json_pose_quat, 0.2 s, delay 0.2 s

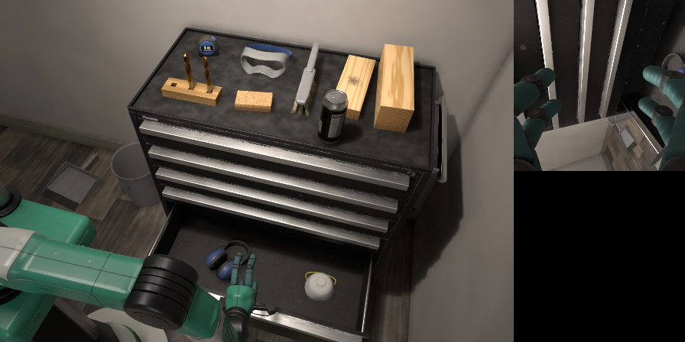R 511 254 535, -13 92 -38, 15 -36 -92, 85, tips 18 -51 147, 18 51 146, -18 51 147, -18 -51 147. Camera 679 -172 1552, -19 59 -78, 96 28 -1
{"arm": {"position": [0.511, 0.254, 0.535], "rotation": [0.557, -0.824, -0.099, 0.011], "gripper": 0.085, "thumb": [0.018, -0.051, 0.147], "index": [0.018, 0.051, 0.146], "middle": [-0.018, 0.051, 0.147], "ring": [-0.018, -0.051, 0.147]}}

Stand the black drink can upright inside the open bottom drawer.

{"arm": {"position": [0.542, 0.319, 0.616], "rotation": [0.473, -0.863, -0.176, -0.011], "gripper": 0.086, "middle": [-0.018, 0.051, 0.146]}}
